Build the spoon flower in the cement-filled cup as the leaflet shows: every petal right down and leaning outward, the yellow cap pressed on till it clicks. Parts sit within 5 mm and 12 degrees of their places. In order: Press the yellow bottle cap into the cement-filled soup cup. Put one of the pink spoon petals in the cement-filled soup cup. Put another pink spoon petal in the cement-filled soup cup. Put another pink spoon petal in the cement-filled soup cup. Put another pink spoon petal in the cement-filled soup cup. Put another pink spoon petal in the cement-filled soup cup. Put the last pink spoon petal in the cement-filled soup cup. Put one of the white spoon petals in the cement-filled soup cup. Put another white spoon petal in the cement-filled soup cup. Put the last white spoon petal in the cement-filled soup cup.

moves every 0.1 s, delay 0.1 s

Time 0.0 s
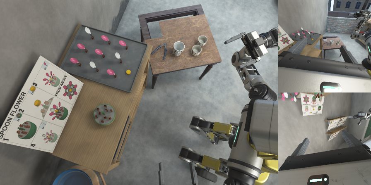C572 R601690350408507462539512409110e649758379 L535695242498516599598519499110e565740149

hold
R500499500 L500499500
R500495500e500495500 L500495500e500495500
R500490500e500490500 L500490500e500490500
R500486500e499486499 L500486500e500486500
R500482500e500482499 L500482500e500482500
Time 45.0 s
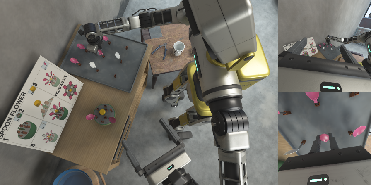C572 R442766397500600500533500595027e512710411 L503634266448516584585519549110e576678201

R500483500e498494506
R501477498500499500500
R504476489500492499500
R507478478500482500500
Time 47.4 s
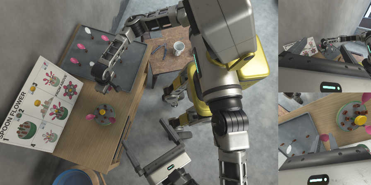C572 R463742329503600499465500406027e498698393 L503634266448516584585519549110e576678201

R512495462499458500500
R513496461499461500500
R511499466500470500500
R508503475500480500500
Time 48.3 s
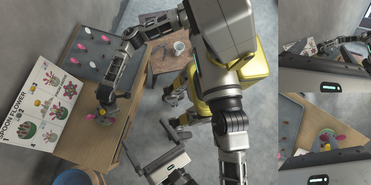C572 R469741308504600501537500407027e495692373 L503634266448516584585519549110e576678201

R499504500
R499509499500499499500
R499511499
R500510500
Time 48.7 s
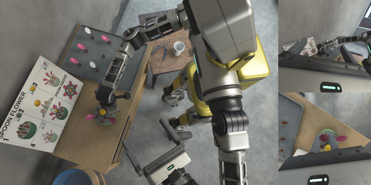C572 R469744308505600501538499408027e495693373 L503634266448516584585519549110e576678201

R500511500
R500513500
R500511500
R500507500
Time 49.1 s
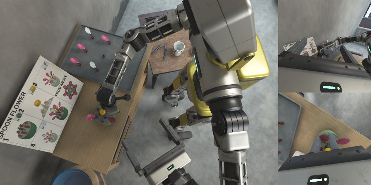C572 R469749308505600501538499408027e496694372 L503634266448516584585519549110e576678201

R500503500
R500501500
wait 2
R500501500501500500519
hold
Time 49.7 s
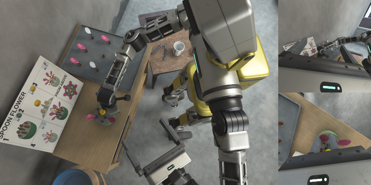C572 R469750308505600501538499407027e497695372 L503634266448516584585519549110e576678201

R500500500500500500500
hold
R500497500
R500491500
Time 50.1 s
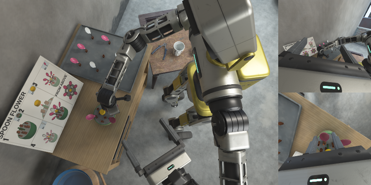C572 R469750308505600502538500407046e497695372 L503634266448516584585519549110e576678201

R500484500
R500479500
R498479509500505500500
R496485524500514500500
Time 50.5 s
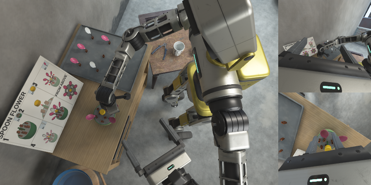C572 R469743308504600501537500407046e496693373 L503634266448516584585519549110e576678201

R493493538500524500500
R492500546500533500500
R491504548500539500500
R492506546501542500500
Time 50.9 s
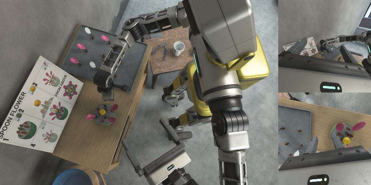C572 R466741325504600499497499400046e496695387 L503634266448516584585519549110e576678201

R493506543501544500500
R493505540501544501500
R492505539501544501500
R493505537500543500500
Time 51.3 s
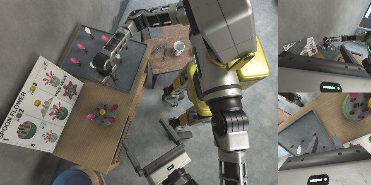C572 R463743344502600498436500423046e501699402 L503634266448516584585519549110e576678201

R493505536500543500500
R493505536501544500500
R494505536501544500500
R494505535501543500500e512502519
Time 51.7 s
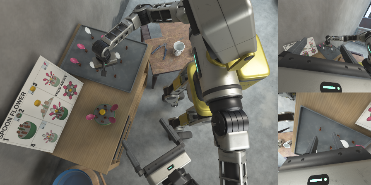C572 R460745360500600497402500480046e507702413 L503634266448516584585519549110e576678201

R494505535501543500500
R493504535501544500500
R493505536501544499500
R493505537500544499500
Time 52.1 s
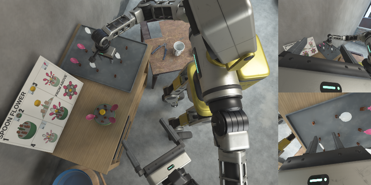C572 R457747376499600499410500545046e513704420 L503634266448516584585519549110e576678201

R493505538500544500500
R493505539501543500500
R493505541501543499500
R493506544500543499500
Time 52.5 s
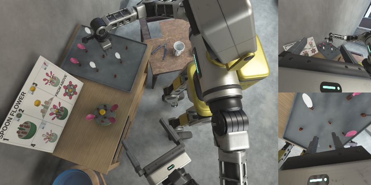C572 R454749393499600500457500590046e518705425 L503634266448516584585519549110e576678201

R492507546501542500500
R491507547501539500500
R492509542500532500500
R494511533500522500500
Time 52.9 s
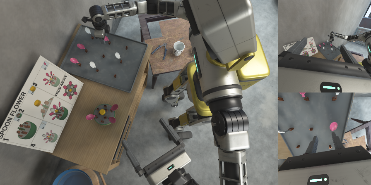C572 R451752413500600500517500598046e521704429 L503634266448516584585519549110e576678201

R497509520500512500500
R499504508
hold
hold
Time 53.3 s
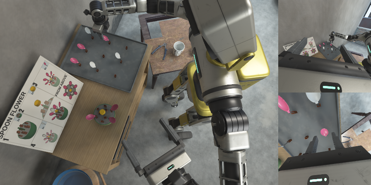C572 R450755420500600499533500594046e522704429 L503634266448516584585519549110e576678201

R500510499501500500500
R500521500
R500523500
R499518500
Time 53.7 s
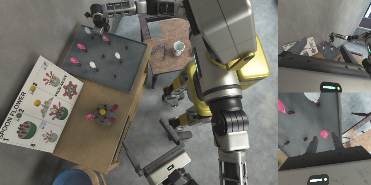C572 R450761420500600500533500594046e522705428 L503634266448516584585519549110e576678201

R500512499
R500507499
hold
hold
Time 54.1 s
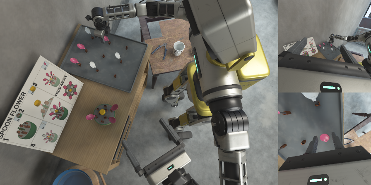C572 R450766420500600500533500594046e522707427 L503634266448516584585519549110e576678201

R500500501500500500460
R500500501500500500460
R500500500500500500471
hold
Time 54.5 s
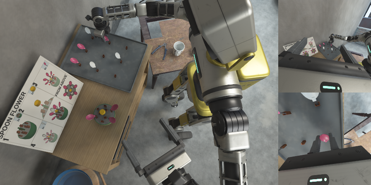C572 R450766420500600500533500594027e522707427 L503634266448516584585519549110e576678201

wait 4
R500495500
R500489500
R500482500
R500478498500501500500
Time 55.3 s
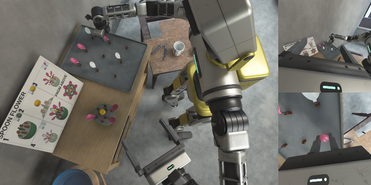C572 R450764420500600500533500594027e522706427 L503634266448516584585519549110e576678201

R501476488500503500500
R502477476500506500500
R503483462500511500500
R503489452500515500500
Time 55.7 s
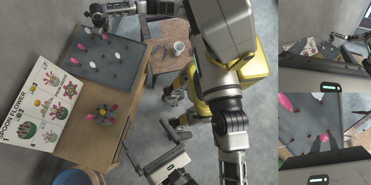C572 R450754415500600501537500593027e521705428 L503634266448516584585519549110e576678201

R503492448500517500500
R504493449500520500500e491509476
R504493449500522500500
R503493448500523501500
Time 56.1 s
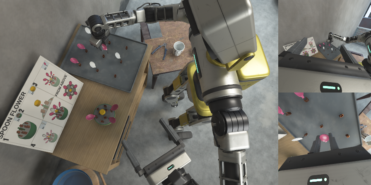C572 R452749393500600501560499580027e517710418 L503634266448516584585519549110e576678201

R503493448500524501500e489507470
R504493449500524500500e486498476
R504493449500524500500e483492479
R503493448500525500500e482489478
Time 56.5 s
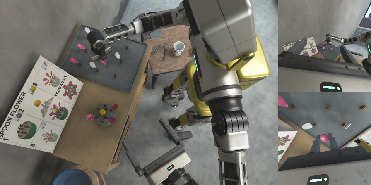C572 R453746370499600502584500554027e512712406 L503634266448516584585519549110e576678201

R503493448500525500500e482488476
R504492449500523500500e482485474
R504493449501522500500e485487469
R504493449500521500500e490491461
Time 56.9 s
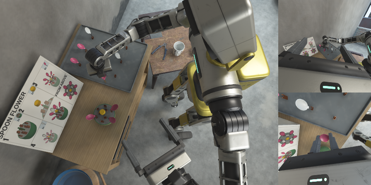C572 R454743348500600503598499520027e504706395 L503634266448516584585519549110e576678201

R504494449500518500500e495494457
R503495452500515501500e496492458
R503500461500511501500
R502503472500507500500
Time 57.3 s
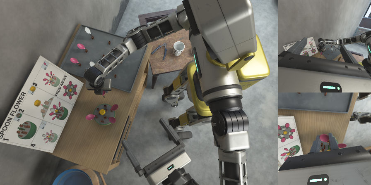C572 R456741325501600503600499492027e500702377 L503634266448516584585519549110e576678201

R501503485500503500500
hold
hold
hold
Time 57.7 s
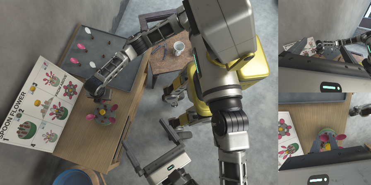C572 R456741318501600504599500486027e501701370 L503634266448516584585519549110e576678201

R501505500
R501510500
R501512501500501500500
R500511501
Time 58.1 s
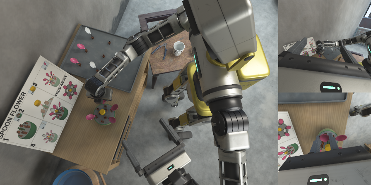C572 R456743318501600504599500486027e501702370 L503634266448516584585519549110e576678201

R500512500
R500512499
R500510500
R500507500
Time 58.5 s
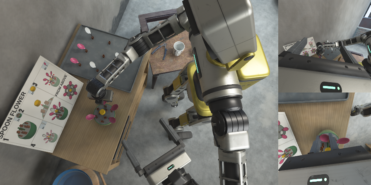C572 R456749318501600504599500485027e502703370 L503634266448516584585519549110e576678201

R500504500
hold
hold
R500500500500500500519
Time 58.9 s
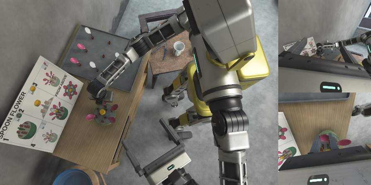C572 R456751318501600504599500485027e503704370 L503634266448516584585519549110e576678201

hold
hold
hold
R500497500
R500492500
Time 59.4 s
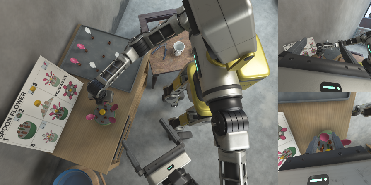C572 R456751318501600504599500485046e503704370 L503634266448516584585519549110e576678201

R500485500
R500479500
R494479507501497500500
R484485520503493500500
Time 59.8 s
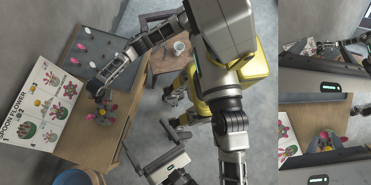C572 R456745318501600503599500485046e502703370 L503634266448516584585519549110e576678201

R476494531505487500500
R471502538506481500500
R468507541507476500500
R467509541508473501500e491486517
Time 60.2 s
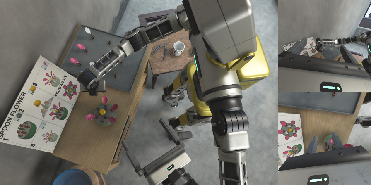C572 R447741330499599510600500504046e498697375 L503634266448516584585519549110e576678201

R467509541509471503500
R468508541509470504500
R468508541509469505500
R467509541508469507500
